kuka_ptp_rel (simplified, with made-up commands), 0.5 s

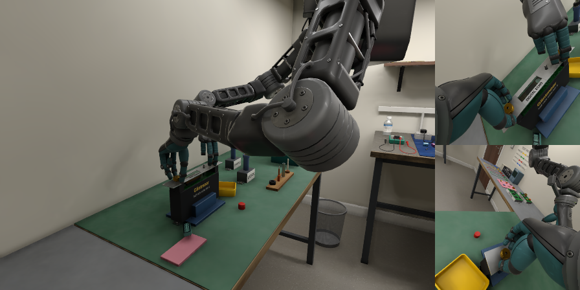R joints 42 30 -69 91 83 -67 -67, 405 -26 153, 0 0 -100, -40 91 0, 33, tips 15 22 124, 24 71 126, 6 70 125, -10 41 61. L joints 10 41 -39 112 30 -55 13, 455 152 152, 0 1 -100, -84 54 1, 34, tips 15 -22 124, 24 -71 126, 6 -71 125, -10 -41 61. Torso joints 624. Base. Camera 125 817 432, 28 -93 -24, -96 -29 -1

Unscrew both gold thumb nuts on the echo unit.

R: PTP_REL {A1 -17.38, A2 3.85, A3 9.65, A4 17.14, A5 -44.61, A6 10.23, A7 64.55}
R: GRIP(33.9)
R: SET_index({index_x -1.0, index_y -0.2, index_z 0.0})
R: SET_middle({middle_x 0.0, middle_y 1.3, middle_z 0.8})
R: SET_ring({ring_x 0.0, ring_y 0.8, ring_z 3.2})
L: PTP_REL {A1 16.18, A2 0.96, A3 -9.27, A4 -14.82, A5 43.95, A6 -7.42, A7 -63.15}
L: GRIP(33.3)
L: SET_index({index_x 0.0, index_y 1.2, index_z 0.0})
L: SET_ring({ring_x 0.0, ring_y 0.9, ring_z 3.2})
